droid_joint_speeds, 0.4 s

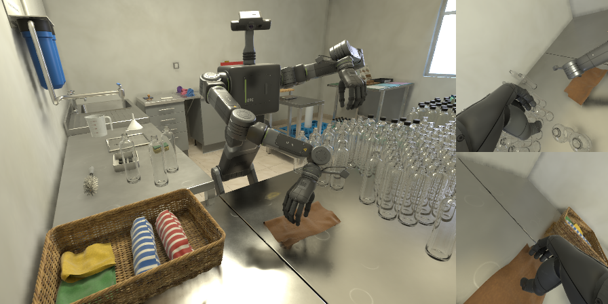R joints 70 4 -96 49 44 -93 123, 581 -133 62, 2 -7 -100, 34 -94 7, 50, tips 15 14 124, 21 79 126, 4 79 125, -13 79 122, -28 82 109. L joints 113 56 -93 119 81 -73 51, 442 182 393, 0 0 -100, -96 27 0, 30, tips 15 -24 125, 21 -69 125, 4 -69 125, -13 -70 122, -28 -72 110. Torso joints 365. Base. Camera 1111 -640 604, -84 38 -38, 43 90 -4

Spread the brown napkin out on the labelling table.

[-0.11, -0.31, 0.16, -0.47, 0.08, -0.10, 0.26, 0.53, 0.000, 0.003, 0.000, 0.000, -0.002, 0.000, 0.000, -0.003, 0.000, 0.000, 0.000, 0.000, 0.000, -0.003, 0.000, 0.00, 0.00, 0.00, 0.00, 0.00, 0.00, 0.00, 0.68, 0.000, 0.000, 0.000, 0.000, 0.000, 0.000, 0.000, 0.000, 0.000, 0.000, 0.000, 0.000, 0.000, 0.000, 0.000, 0.000, 0.000, 0.000, 0.000]
